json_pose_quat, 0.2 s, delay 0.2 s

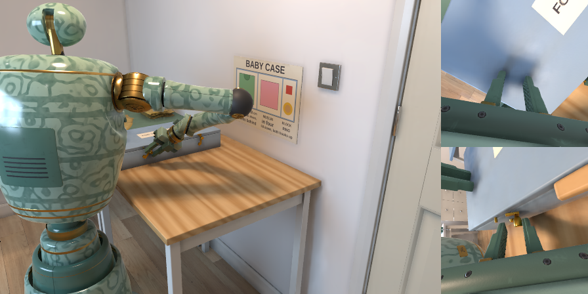R 343 -193 62, 14 78 -61, 50 -59 -64, 27. L 386 -41 99, 9 -9 -99, -47 -88 3, 31. Base. Camera -946 -601 592, 93 9 -36, 10 -100 0
{"right": {"position": [0.343, -0.193, 0.062], "rotation": [0.407, -0.872, -0.205, -0.178], "gripper": 0.027}, "left": {"position": [0.386, -0.041, 0.099], "rotation": [0.031, 0.968, -0.242, 0.054], "gripper": 0.031}, "base": [0.000, 0.000, 0.000]}

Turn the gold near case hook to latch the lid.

{"right": {"position": [0.339, -0.188, 0.068], "rotation": [0.398, -0.874, -0.211, -0.183], "gripper": 0.026}, "left": {"position": [0.387, -0.041, 0.091], "rotation": [0.037, 0.968, -0.242, 0.054], "gripper": 0.030}}
